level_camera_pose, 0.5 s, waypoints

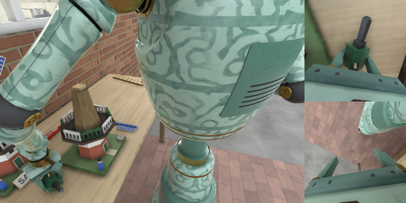R 377 443 749, 1 100 -1, -88 0 -47, 110. L -404 623 424, 0 100 0, -61 0 -79, 57. Base. Camera 1402, 0 51 86, 100 1 0
R594611437501600499412500453110 L399656356500600500439500421057 B500500500

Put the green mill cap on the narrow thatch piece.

L391614373500600501449501414048
